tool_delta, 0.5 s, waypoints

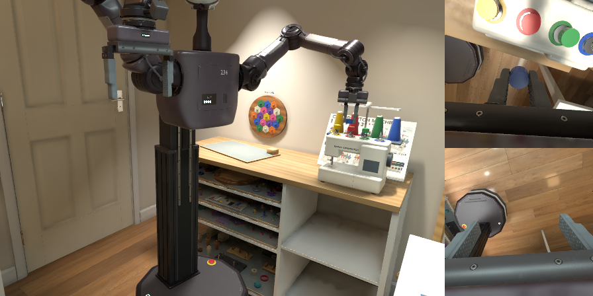R -162 51 625, 0 100 0, -74 0 -68, 110. L 538 193 1261, 0 100 0, 92 0 -40, 25. Base. Camera 1251, 1 25 97, 100 -3 0

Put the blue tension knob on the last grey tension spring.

R500500500500500500500 L501499500500500500499 B500501450
